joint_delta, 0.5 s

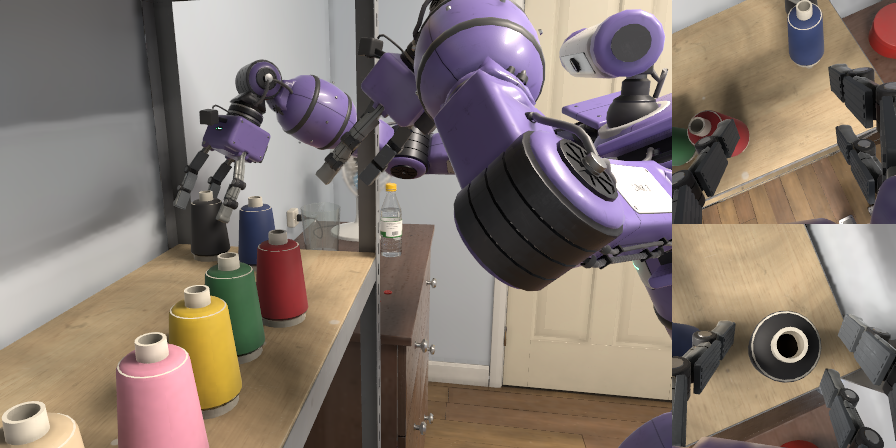R joints 110 33 -35 57 -108 90 -16, 783 47 302, 27 42 -87, 84 -54 1, 86. L joints 95 84 -18 133 88 -99 -121, 511 173 401, 64 -14 -75, -22 -98 -1, 86. Torso joints 428. Camera 350 919 521, 22 -94 -26, -97 -22 -3

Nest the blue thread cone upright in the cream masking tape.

R516556539567576573467500 L500500499500500500500500
